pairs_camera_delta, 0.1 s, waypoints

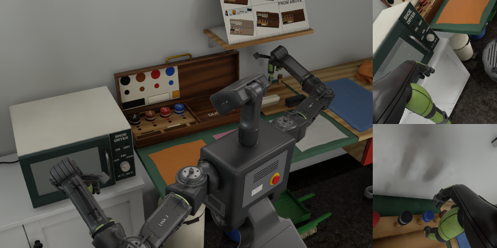R 429 -249 2054, 3 72 69, 14 -69 71, 48, tips 15 16 125, 24 78 126, 7 78 125, -10 40 66, -22 39 60. L -304 250 1288, 0 87 49, -11 49 -87, 96, tips 15 12 123, 21 -106 124, 4 -106 125, -13 -107 122, -28 -104 102. Base. Camera 1056, 0 -82 -57

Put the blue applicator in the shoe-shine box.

R: position x=+2 y=+7 z=+14 rotation rx=-7.2 ry=-1.0 rz=+0.7 thumb thumb_x=+0 thumb_y=+0 thumb_z=+0 index index_x=+0 index_y=+1 index_z=+0 middle middle_x=+0 middle_y=+0 middle_z=+0 ring ring_x=+0 ring_y=+0 ring_z=+0 little little_x=+1 little_y=+0 little_z=-2 | L: position x=+0 y=+0 z=+0 rotation rx=+0.0 ry=+0.1 rz=+0.0 | base forward=+0 left=+0 turn_left=+0.0
